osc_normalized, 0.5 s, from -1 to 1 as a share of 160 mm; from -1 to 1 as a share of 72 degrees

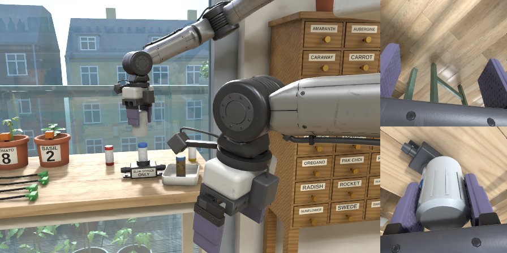R 380 -591 166, -1 0 -100, -84 -54 1, 48. L 445 5 112, 2 -20 -98, -94 -33 5, 94. Base. Camera 680 338 331, -45 -87 -19, -89 46 -1

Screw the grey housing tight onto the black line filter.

[0.048, 0.256, -0.220, 0.003, -0.005, 0.528, 0.18, 0.000, 0.000, 0.000, 0.000, 0.000, 0.000, -1.00, 0.000, 0.000, 0.000]
